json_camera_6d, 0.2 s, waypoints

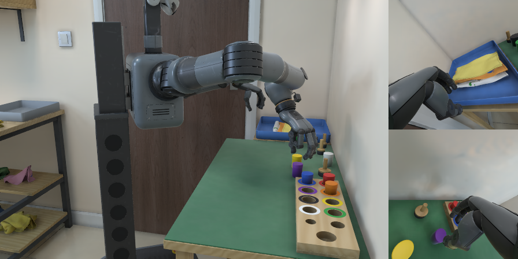R 340 71 1140, 1 97 26, 48 22 -85, 46, tips 17 16 124, 26 78 124, 6 78 125, -13 40 66. L 292 -108 1711, 17 94 29, -96 22 -17, 37, tips 17 -20 124, 26 -73 125, 6 -73 125, -15 -73 121. Base. Camera 1220, -1 -97 -26
{"right": {"position": [0.340, 0.071, 1.140], "rotation": [0.876, -0.138, 0.462, 0.482, 0.222, -0.848], "gripper": 0.046, "thumb": [0.017, 0.016, 0.124], "index": [0.026, 0.078, 0.124], "middle": [0.006, 0.078, 0.125], "ring": [-0.013, 0.040, 0.066]}, "left": {"position": [0.292, -0.108, 1.711], "rotation": [0.226, 0.254, -0.940, -0.959, 0.225, -0.170], "gripper": 0.037, "thumb": [0.017, -0.020, 0.124], "index": [0.026, -0.073, 0.125], "middle": [0.006, -0.073, 0.125], "ring": [-0.015, -0.073, 0.121]}, "base": [0.000, 0.000, 0.000]}

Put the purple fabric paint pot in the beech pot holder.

{"right": {"position": [0.338, 0.069, 1.149], "rotation": [0.870, -0.141, 0.472, 0.492, 0.218, -0.843], "gripper": 0.046, "thumb": [0.017, 0.016, 0.124], "index": [0.026, 0.078, 0.124], "middle": [0.006, 0.078, 0.124], "ring": [-0.013, 0.041, 0.066]}, "left": {"position": [0.292, -0.108, 1.711], "rotation": [0.226, 0.254, -0.941, -0.959, 0.225, -0.170], "gripper": 0.037, "thumb": [0.017, -0.020, 0.124], "index": [0.026, -0.073, 0.125], "middle": [0.006, -0.074, 0.125], "ring": [-0.015, -0.073, 0.121]}, "base": [0.000, 0.000, 0.000]}
